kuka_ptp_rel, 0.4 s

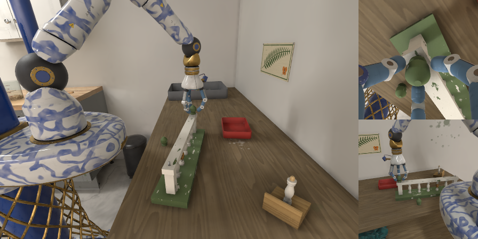R joints -37 37 -3 98 3 46 103, 460 276 135, -1 0 -100, 34 -94 0, 36, tips 0 -26 147, 22 13 146, -23 13 147. Torso joints 582. Base. Camera 448 -472 391, -6 92 -38, 100 4 -6

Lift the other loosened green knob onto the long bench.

PTP_REL {A1 -7.23, A2 0.56, A3 -9.68, A4 0.11, A5 8.16, A6 0.48, A7 37.68}
GRIP(35.8)
